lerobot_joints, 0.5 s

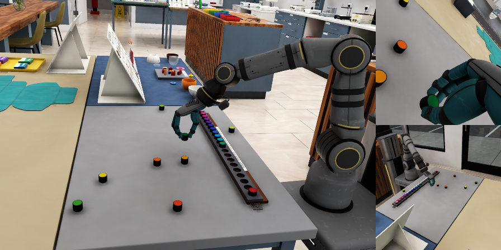R joints 15 1 -17 114 22 31 -34, 451 -193 859, 1 0 -100, 97 -24 1, 14, tips 13 24 104, 20 51 105, 5 51 105. Torso joints 363. Base. Camera 700 678 1280, -26 -88 -40, -97 25 7
{"j1.pos": 15.3, "j2.pos": 1.2, "j3.pos": -17.1, "j4.pos": 113.6, "j5.pos": 22.1, "j6.pos": 31.0, "j7.pos": -33.7, "grip.pos": 18, "thumb_x.pos": 12.7, "thumb_y.pos": 24.4, "thumb_z.pos": 104.4, "index_x.pos": 20.2, "index_y.pos": 51.1, "index_z.pos": 105.4, "middle_x.pos": 5.2, "middle_y.pos": 51.2, "middle_z.pos": 105.3, "t1.pos": 362.6, "forward.pos": 0.0, "left.pos": 0.0, "turn_left.pos": 0.0}

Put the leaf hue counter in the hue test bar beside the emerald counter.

{"j1.pos": 18.9, "j2.pos": -22.4, "j3.pos": -17.1, "j4.pos": 135.7, "j5.pos": 13.8, "j6.pos": 31.9, "j7.pos": -33.0, "grip.pos": 0, "thumb_x.pos": 13.5, "thumb_y.pos": 34.8, "thumb_z.pos": 101.8, "index_x.pos": 19.0, "index_y.pos": 44.7, "index_z.pos": 103.4, "middle_x.pos": 5.0, "middle_y.pos": 45.6, "middle_z.pos": 103.2, "t1.pos": 362.6, "forward.pos": 0.0, "left.pos": 0.0, "turn_left.pos": 0.0}
